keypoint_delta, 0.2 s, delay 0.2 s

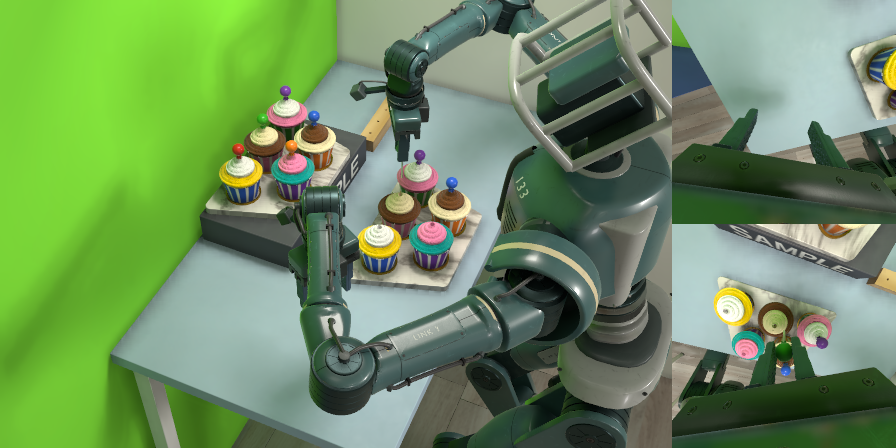R 107 1169 1332, 0 100 1, -9 -1 100, 21. L -37 1214 1016, 0 100 -1, 82 0 57, 71. Base. Camera 1381, -1 72 70, 100 2 0

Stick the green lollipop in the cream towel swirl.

R502509483500500503501500494 L500500500 B500500500
